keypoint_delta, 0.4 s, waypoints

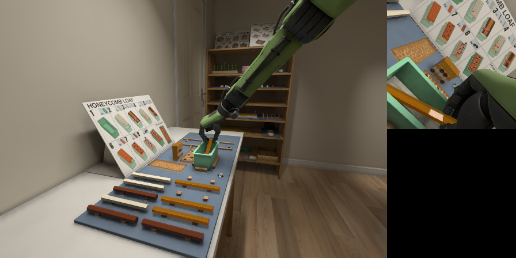R 69 236 732, 8 95 29, -96 -1 29, 10, tips 14 34 124, 23 59 125, 6 58 125, -10 43 56. Base. Camera 330, 0 25 97, 100 1 0

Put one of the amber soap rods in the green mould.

R500500499495500502503500499t500499500i500501500m500501500r500500500 B500500500
